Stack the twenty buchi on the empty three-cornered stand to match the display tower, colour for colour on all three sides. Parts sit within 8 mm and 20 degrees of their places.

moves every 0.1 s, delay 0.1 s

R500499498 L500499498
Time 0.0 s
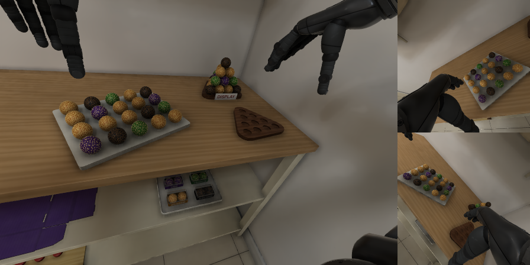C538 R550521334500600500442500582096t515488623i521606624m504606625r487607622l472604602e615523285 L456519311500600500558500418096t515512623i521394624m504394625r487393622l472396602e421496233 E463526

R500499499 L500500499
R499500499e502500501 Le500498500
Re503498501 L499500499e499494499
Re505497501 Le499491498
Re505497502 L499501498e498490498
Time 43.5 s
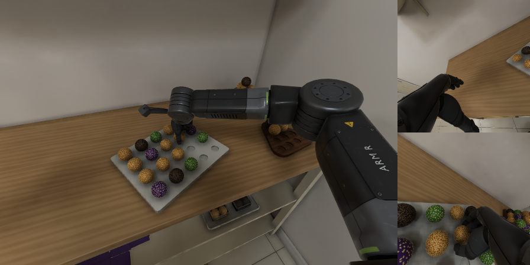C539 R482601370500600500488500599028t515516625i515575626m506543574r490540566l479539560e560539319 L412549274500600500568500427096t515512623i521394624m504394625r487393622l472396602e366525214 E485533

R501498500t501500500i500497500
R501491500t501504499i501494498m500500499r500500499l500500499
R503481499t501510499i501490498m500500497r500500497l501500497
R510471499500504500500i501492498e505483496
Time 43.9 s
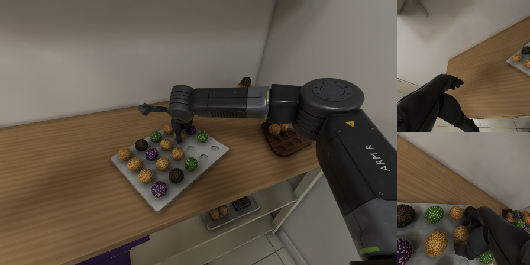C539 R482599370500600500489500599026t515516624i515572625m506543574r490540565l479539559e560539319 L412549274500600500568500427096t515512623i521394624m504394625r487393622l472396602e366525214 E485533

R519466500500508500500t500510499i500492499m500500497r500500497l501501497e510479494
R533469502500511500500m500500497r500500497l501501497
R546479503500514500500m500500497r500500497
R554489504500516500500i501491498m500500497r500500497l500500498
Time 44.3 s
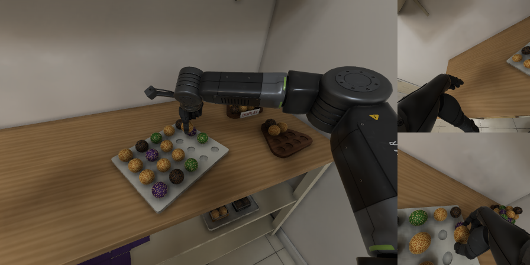C539 R492588371500600500501500600025t515518625i515572626m507544569r490540561l479540555e565533318 L412550274500600500568500427096t515512623i521394624m504394625r487393622l472396602e367525215 E485533

R557495504499516500500e534497491
R556497504499516500500m500500497r500501497l500500498e532498489
R556497504500516499500e532500488
R555497503500515499500m500500497l500501499e530499487
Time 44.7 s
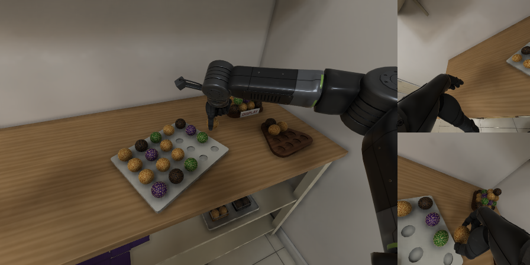C539 R515585373499600500524500597024t515518625i515571625m507544566r490541558l479540553e579531313 L412550274500600500568500427096t515512623i521394624m504394625r487393622l472396602e366525214 E485533

R556498503500515500500m500501498r499501499l500501499
R556498504500516500500
R557499504500516499500
R556498504500516499500m500501499r500501499l500501499e524502485
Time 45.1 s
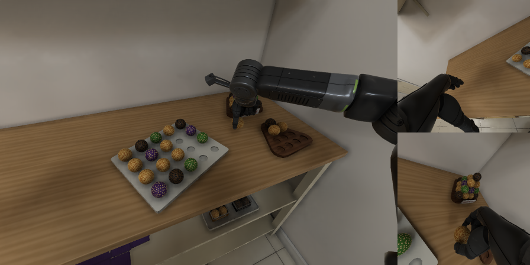C539 R538585375500600500546500589025t515518625i515571625m507544564r490542557l479541551e591532308 L412550274500600500568500427096t515512623i521394624m504394625r487393622l472396602e366525215 E485533

R556498504500516500500
R555498503500516500500
R555497503500516500500
R555499503500515499500e515504489
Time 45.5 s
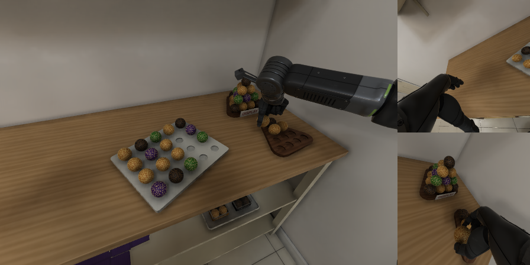C539 R562584376500600500565500576025t515518625i515571625m507545563r490542556l478542551e601534301 L412549274500600500568500427096t515512623i521394624m504394625r487393622l472396602e366525214 E485533

R554503504500515499500e514505489
R548512503500516500500e510507493
R540522502500516500500e507510496
R526526502500513499500e501509501
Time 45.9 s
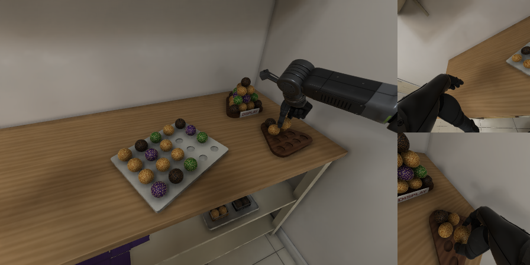C539 R583588378499600500581501559025t515518625i515571625m507545563r490542556l478542551e607537297 L412550274500600500568500427096t515512623i521394624m504394625r487393622l472396602e366525215 E485533

R514528501500510499500e498508503
R504521500t499509499r500501500
R500512499501502500500
R499505498
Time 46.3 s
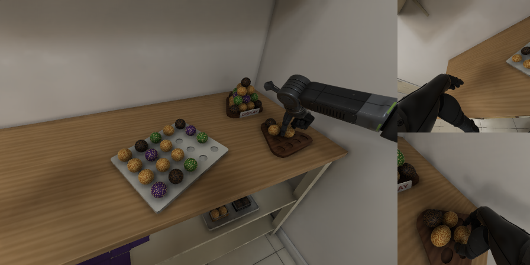C539 R589599378500600500587500549025t514518625i515571625m507545563r490543556l478542551e607540298 L412550274500600500568500427096t515512623i521394624m504394625r487393622l472396602e366525214 E485533

R500501499
hold
hold
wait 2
R498498499
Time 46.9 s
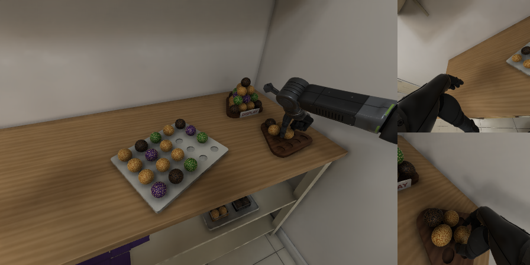C539 R589600378500600500587500549025t514518625i515571625m507545563r490543556l478542551e607541298 L412550274500600500568500427096t515512623i521394624m504394625r487393622l472396602e366525215 E485533

hold
R498498499
hold
hold
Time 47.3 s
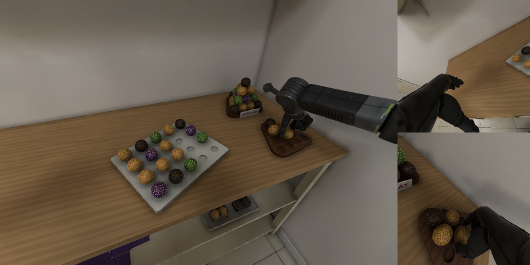C539 R588600378500600500587500549025t514518625i515571625m507545563r490543556l478542551e607541298 L412550274500600500568500427096t515512623i521394624m504394625r487393622l472396602e366525215 E485533

hold
R500502501t501505499i501496499
R500504502t500499500i500499500
R500503501i500501500
R500501500t500499500i500501500
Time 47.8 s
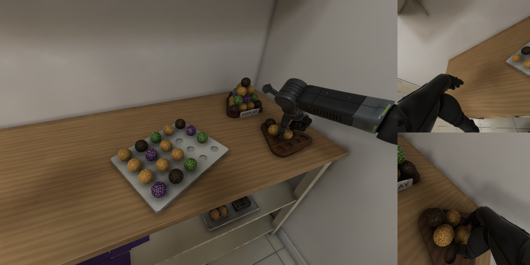C539 R588601379500600500587500549027t514516625i515572625m507545563r490543556l478542551e606541298 L412550274500600500568500427096t515512623i521394624m504394625r487393622l472396602e366525215 E485533

Rt500498500i500502500
R500497499t500497500i500503500
R499490499t501493500i500509500m500499504r500498503l500499503
R498481499i500509500m500498507r500497504
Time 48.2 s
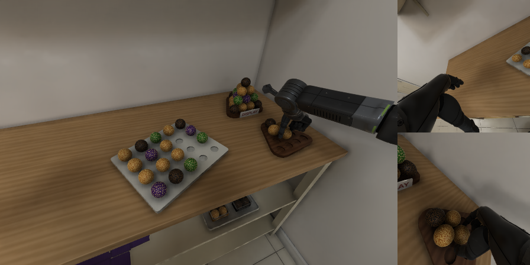C539 R588601379500600500587500549032t514514625i515576625m507545563r490543556l478542551e606542298 L412550274500600500568500427096t515512623i521394624m504394625r487393622l472396602e366525215 E485533

R491472497500496500500i500507500m500498507r500498507l501498506
R482467494500492500500m500500506l500499503
R469472489500488500500m500500505r500500504l500500502
R457481486500485500500t500501500l500500502e496488500
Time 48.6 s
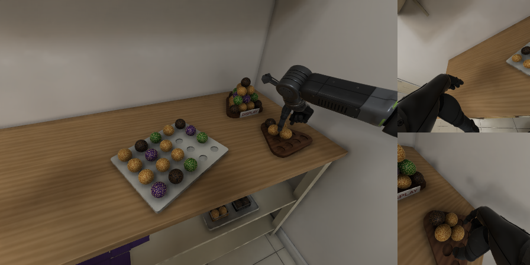C539 R583590378500600500583500556040t515509625i515584625m507543572r490540563l478540556e607539298 L412550274500600500568500427096t515512623i521394624m504394625r487393622l472396602e366525215 E485533

R450491485499484500500t500501500r500500502
R447498484499484500500
R447501484500484500500l501500501
R446502484500484500500l501500501
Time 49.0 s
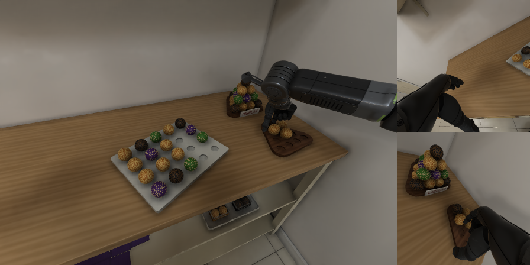C539 R562586371500600500568500573039t515509625i515584625m507543574r490540566l478539558e604535299 L412549274500600500568500427096t515512623i521394624m504394625r487393622l472396602e366525214 E485533

R446502484500484500500e483495512
R447502484500484500500l500500501e481493512
R447501483500484501500e479492512
R447502483499484501500
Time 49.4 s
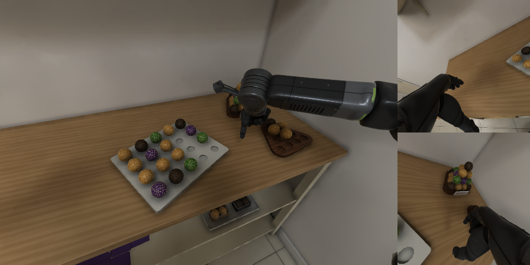C539 R539588365501600500549499587039t515509625i515584625m506543574r490540566l479539559e597533304 L412550274500600500568500427096t515512623i521394624m504394625r487393622l472396602e366525215 E485533

R448501484500484501500
R448502484500484500500
R447501484500484500500e471496513
R447501484500484501500e467494512
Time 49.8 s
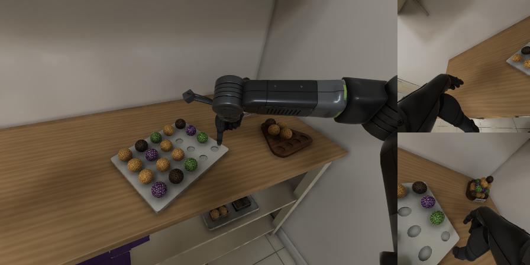C539 R517589358501600500528500596039t515509625i515584625m506543574r490540566l479539559e587532310 L412550274500600500568500427096t515512623i521394624m504394625r487393622l472396602e366525215 E485533

R448501484500484501500e467496511
R449501484500484500500e468499511
R453502485500484500500e470500508
R459501487500485501500e475500506
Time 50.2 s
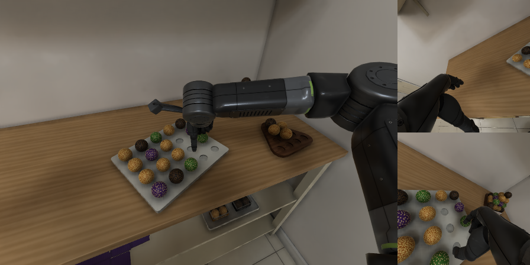C539 R495590352501600500504500600039t515509625i515584625m506543574r490540566l479539559e573530315 L412550274500600500568500427096t515512623i521394624m504394625r487393622l472396602e366525215 E485533

R469500490500488501500
R479500492500491501500
R490499496
hold
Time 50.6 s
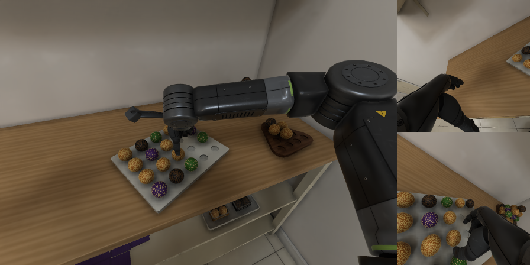C539 R482590348500600500488500599039t515509625i515584625m506543574r490540566l479539559e564530317 L412550274500600500568500427096t515512623i521394624m504394625r487393622l472396602e367525214 E485533

hold
R501499499500500500500
R501501499t500502500i500497500
R502513499t500504500i500495500
R502524500i500495500
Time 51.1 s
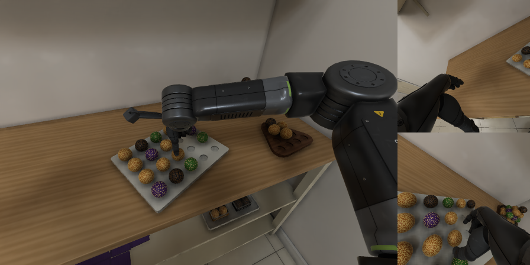C539 R482590348500600500488500599039t515510625i515584625m506543574r490540566l479539559e564530317 L412550274500600500568500427096t515512623i521394624m504394625r487393622l472396602e366525215 E485533

R502526500t500504500i500495500
R501520499t500503500i500495500e498507502
R501511499t500503500i500495500
Rt500504500i500495500
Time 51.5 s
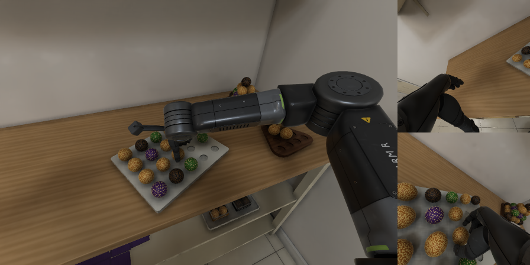C539 R482600348500600500488500599030t515514625i515577625m506543574r490540566l479539559e563535318 L412550274500600500568500427096t515512623i521394624m504394625r487393622l472396602e366525214 E485533

Rt500504500i500495500
Rt501500500i500498500
Rt501504499i501496499
Rt500509499i501492499m500500497r500500497l500500497
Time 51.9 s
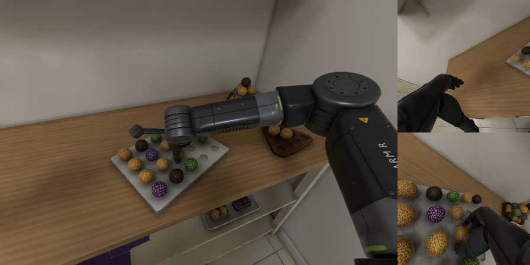C539 R482602348500600500488500599027t515516625i515573626m507543574r490540566l479539559e563536318 L412550274500600500568500427096t515512623i521394624m504394625r487393622l472396602e366525215 E485533

R502499499i501492499l501500497
R503499499t500509499i501491499m500500497r500500497
Rt501509499i501490498m500500497r500500497l501501498
Rm500500497l500500498
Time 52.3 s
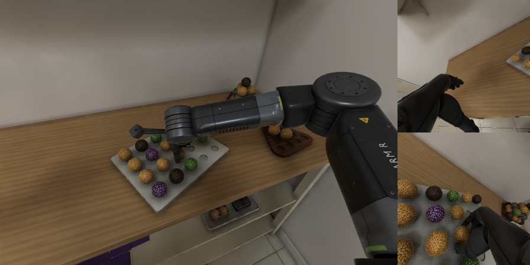C539 R483602348500600500488500599025t515518624i515572626m507543571r490540563l479539557e563536318 L412550274500600500568500427096t515512623i521394624m504394625r487393622l472396602e366525215 E485533

Rm500500497r500500497l500500498
Rt501510499m500500497r500500497l500500498
R501494500
R502487500m500500497r500501498l500501498
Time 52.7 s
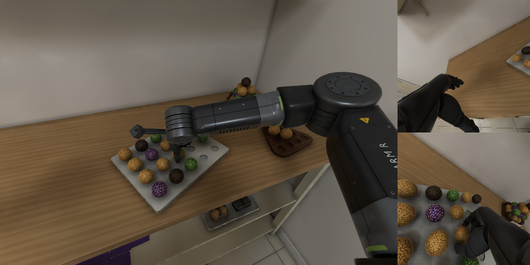C539 R483602348500600500488500599024t515518625i515571625m507543567r490540559l479540554e564536318 L412550274500600500568500427096t515512623i521394624m504394625r487393622l472396602e366525215 E485533

R509478502
R521473505
R534474509500501500500m500501498r499501499l500501499
R545482513500502500500e540494488
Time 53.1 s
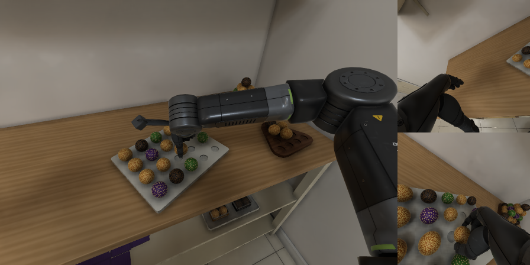C539 R487594350500600500488500599024t515518625i515571625m507543564r490541558l479541552e568533317 L412550274500600500568500427096t515512623i521394624m504394625r487393622l472396602e367525214 E485533

R552490516e545499484
R554494517500502500500m500501500r500501499l500500499e544503483
R554496516e541507482
R553496516500502500500e540508480
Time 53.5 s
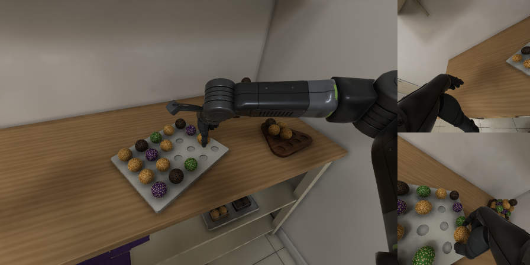C539 R506589356500600500491500600025t515518625i515571625m507545563r490542557l478542551e585532311 L412550274500600500568500427096t515512623i521394624m504394625r487393622l472396602e366525215 E485533

R554497516e537509479
R554496516500502500500e534509478
R553495516e530508478
R553496517500502500500e527507478
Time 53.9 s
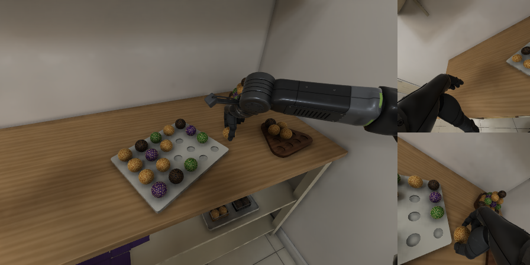C539 R529588363500600500493500600025t515518625i515571625m507545563r490542556l478542551e601536302 L412550274500600500568500427096t515512623i521394624m504394625r487393622l472396602e366525215 E485533

R553496517
R553497516500502499500
R553496516
R553496516500502500500
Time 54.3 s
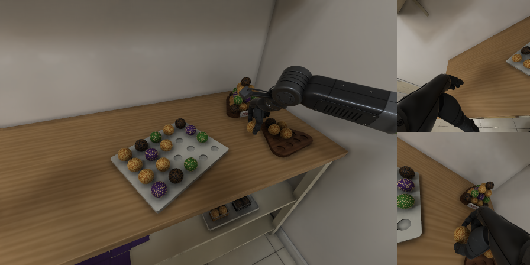C539 R551587370500600500495500600025t515518625i515571625m507545563r490542556l478542551e612539293 L412549274500600500568500427096t515512623i521394624m504394625r487393622l472396602e366525214 E485533

R553496516
R553496516501502500500e509503487
R552497516
R552498516500502500500
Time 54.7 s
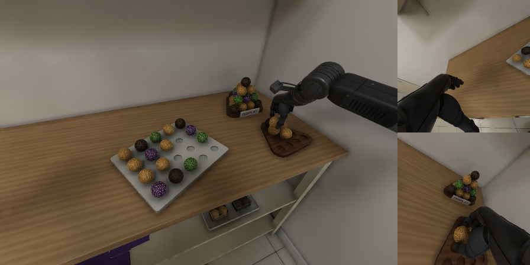C539 R573586377500600500498500600025t515518625i515571625m507545563r490542556l478542551e617542286 L412549274500600500568500427096t515512623i521394624m504394625r487393622l472396602e366525215 E485533

R550506515
R543515514501502499500
R532524510
R517528505
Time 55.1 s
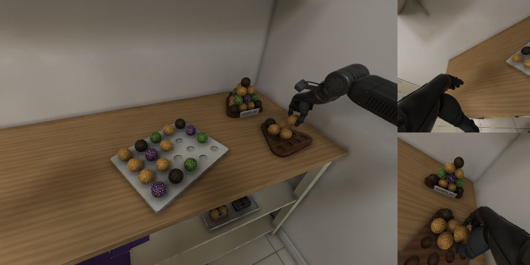C539 R594589384500600500500500600025t515518625i515571625m507545563r490542556l478542551e619545285 L412550274500600500568500427096t515512623i521394624m504394625r487393622l472396602e366525215 E485533

R507525501500501500500
R501516500
R499507499
R499502499
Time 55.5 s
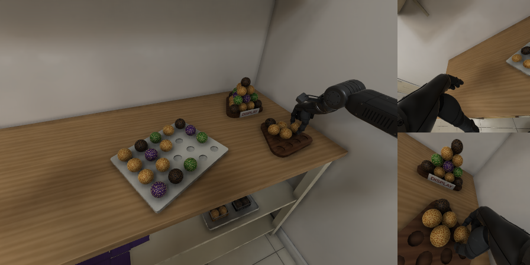C539 R599599385500600500501500600025t515518625i515571625m507545563r490542556l478542551e619547285 L412550274500600500568500427096t515512623i521394624m504394625r487393622l472396602e366525214 E485533

hold
hold
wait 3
R497498500
hold
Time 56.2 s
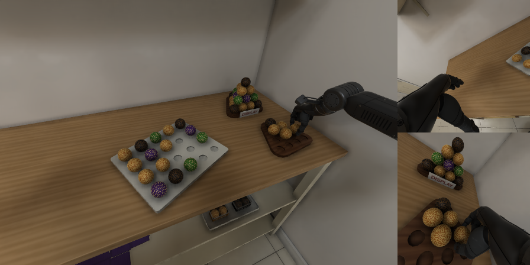C539 R599600385500600500501500600025t515518625i515571625m507545563r490542556l478542551e619548285 L412550274500600500568500427096t515512623i521394624m504394625r487393622l472396602e366525215 E485533

hold
hold
R498502499t500505499i500496499
R497505499t501500500i500499500
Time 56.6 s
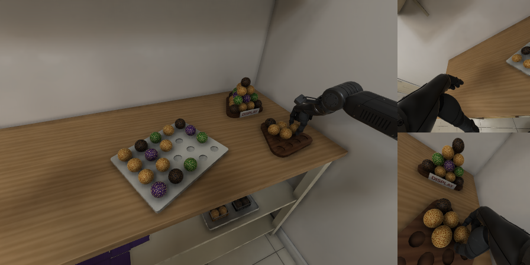C539 R598600385500600500501500600025t515518625i515571625m507545563r490542556l478542551e619548285 L412550274500600500568500427096t515512623i521394624m504394625r487393622l472396602e366525215 E485533

R497504499t500499500i500501500
Rt500498500i500501500
Ri500502500
R499496499t500498500i501502500
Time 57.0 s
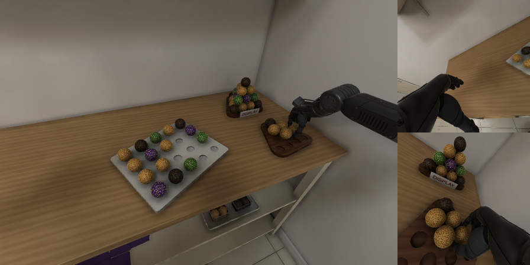C539 R598601385500600500501500600029t515516625i515573625m507545563r490542556l478542551e619548285 L412550274500600500568500427096t515512623i521394624m504394625r487393622l472396602e366525215 E485533

R499490499t500493500i500509500m500499504r500500503l500499503e500494500
R496482499t500493500i500510500m500499506r500499504
R485475499500499500500t500496500m500500506r500497504l501498506
R472474498500498500500m500500506r500499505l501500503
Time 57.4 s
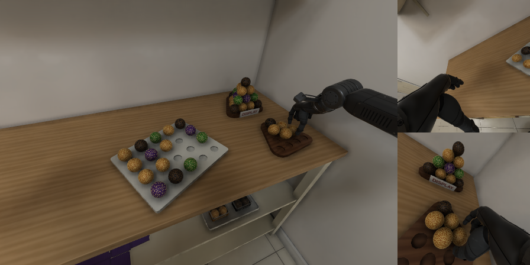C539 R596597385500600500501500600039t515509625i515583625m507544568r490541559l478541554e618546285 L412550274500600500568500427096t515512623i521394624m504394625r487393622l472396602e366525215 E485533

R457480498500497500500m500499505r500499504l500501503
R448489498500496500500r500501503l500500502
R444496498500496500500m500500502r500500502e487491516
R442498497500496500500r500500502
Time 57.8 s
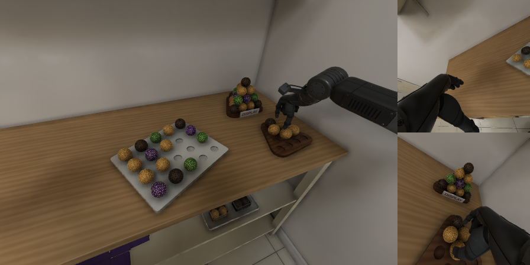C539 R578590384500600500497500600040t515509625i515584625m507543573r490540564l478540558e616544289 L412550274500600500568500427096t515512623i521394624m504394625r487393622l472396602e366525215 E485533

R443498497500496500500l500500501
R443499497500496500500
R443500497500496500500e476491521
R444500497500496500500l501499501
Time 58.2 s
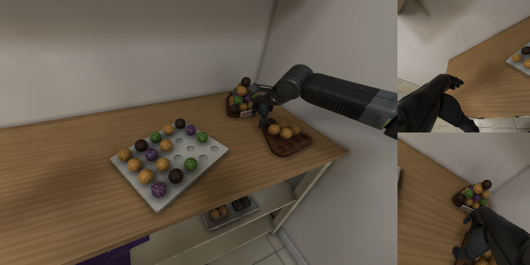C539 R554590384500600500491500600040t515509625i515584625m507544574r490540566l478540559e608540297 L412550274500600500568500427096t515512623i521394624m504394625r487393622l472396602e366525215 E485533

R443498497500496500500
R443500497500497500500
R444499497500497500500e467494520
R445499497500496500500e464493519
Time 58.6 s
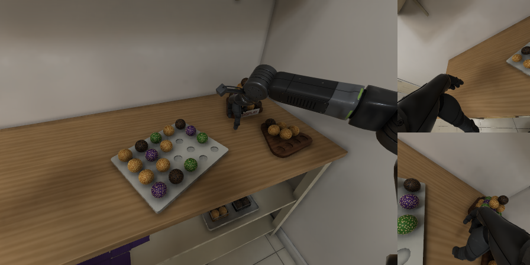C539 R530591383501600500486500599040t515509625i515584625m507544574r490540566l479539560e596538306 L412550274500600500568500427096t515512623i521394624m504394625r487393622l472396602e366525215 E485533

R444498497500496501500e462495518
R444498497501496501500e461496516
R444500497501496500500e458498515
R445499497500496500500e457500513
